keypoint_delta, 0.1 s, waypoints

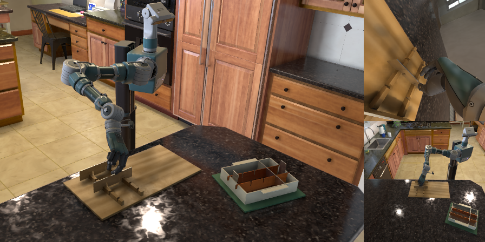R -221 803 1214, -33 89 -32, 69 0 -72, 20, tips 15 29 125, 24 64 125, 7 64 126, -10 40 66, -22 39 60. Base. Camera 1804, 3 43 90, 100 -6 0

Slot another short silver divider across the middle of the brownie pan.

R499525499502500497496500503t500500500i500499500m500500500l500500500 B500500500
